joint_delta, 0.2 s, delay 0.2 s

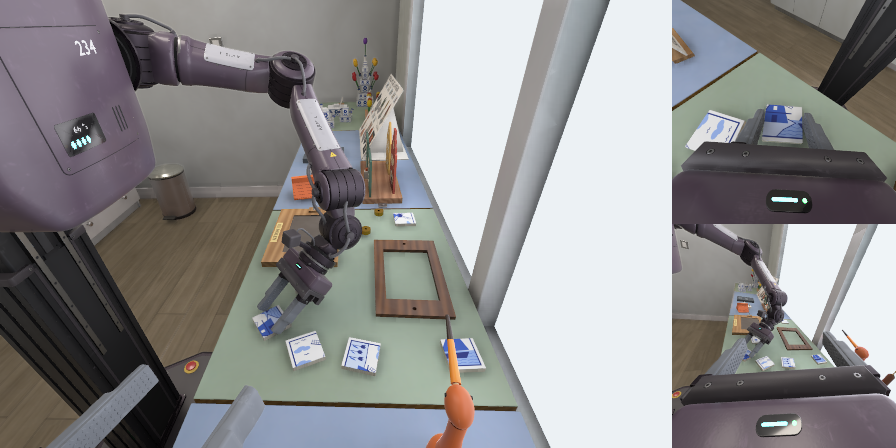R joints 20 107 -73 112 41 63 -120, 364 -302 249, 33 94 -7, 91 -30 29, 110. L joints 79 18 -117 82 -46 44 -165, 334 -30 23, -62 -47 -63, -60 80 0, 56. Torso joints 706. Base. Camera 494 -423 482, -6 84 -54, 100 5 -4

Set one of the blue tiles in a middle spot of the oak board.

R500500500500500500500500 L519517514534490497517492 B500500500
